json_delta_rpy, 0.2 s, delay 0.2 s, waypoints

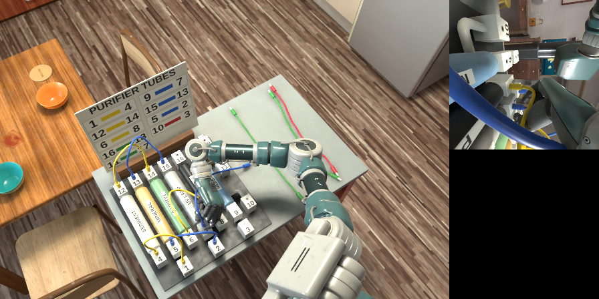R 412 -162 880, 1 75 -66, -98 14 15, 17, tips 19 24 124, 15 68 125, 7 43 74, -9 40 66, -21 39 59. Base. Camera 132 190 2092, 25 -43 -87, -87 -49 -1

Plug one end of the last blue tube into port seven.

{"arm": {"position": {"x": 0.0, "y": 0.0, "z": 12.0}, "rotation": {"roll": 0.1, "pitch": 0.1, "yaw": 0.0}, "grip": 0.15, "thumb": {"thumb_x": -2.1, "thumb_y": 2.0, "thumb_z": 0.1}, "index": {"index_x": 0.0, "index_y": -1.5, "index_z": -0.1}, "middle": {"middle_x": -0.1, "middle_y": 0.2, "middle_z": 0.0}, "ring": {"ring_x": -0.1, "ring_y": 0.2, "ring_z": -0.7}, "little": {"little_x": 0.4, "little_y": 0.1, "little_z": 0.0}}, "base": {"forward": 0.0, "left": -0.2, "turn_left": 0.0}}
